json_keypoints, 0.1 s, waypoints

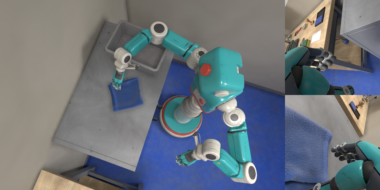R 401 -239 88, 0 -1 -100, 73 69 0, 62, tips 10 -5 82, 14 67 83, 2 67 83, -9 67 80, -18 67 69. L 300 199 151, -1 0 -100, -100 0 1, 43, tips 10 -4 82, 14 -58 83, 2 -58 83, -8 -58 80, -18 -59 72. Camera 439 87 1033, -11 -23 -97, -90 44 0
{"right": {"points": [401.4, -238.0, 208.0, 371.6, -266.8, 88.2, 431.0, -210.5, 87.8], "thumb": [10.0, -4.9, 82.1], "index": [13.5, 66.9, 82.7], "middle": [2.2, 66.8, 82.8], "ring": [-8.6, 67.0, 80.3], "little": [-18.4, 66.6, 68.8]}, "left": {"points": [301.3, 198.7, 270.9, 268.9, 199.0, 151.2, 332.0, 198.6, 150.7], "thumb": [10.1, -4.5, 82.1], "index": [13.8, -57.6, 83.0], "middle": [2.3, -57.5, 82.8], "ring": [-8.4, -57.6, 80.5], "little": [-18.3, -59.3, 72.0]}}

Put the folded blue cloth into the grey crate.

{"right": {"points": [402.3, -238.0, 208.7, 361.8, -243.9, 88.8, 442.6, -232.9, 88.6], "thumb": [10.1, -4.2, 82.2], "middle": [2.2, 66.3, 82.8], "ring": [-8.6, 67.1, 80.2], "little": [-18.5, 66.2, 68.8]}, "left": {"points": [302.3, 199.3, 270.5, 269.7, 199.3, 150.7, 333.2, 199.0, 150.3], "thumb": [10.1, -4.3, 82.1], "index": [13.8, -57.7, 83.0], "middle": [2.4, -56.8, 82.8], "ring": [-8.4, -57.8, 80.5], "little": [-18.2, -59.3, 72.1]}}
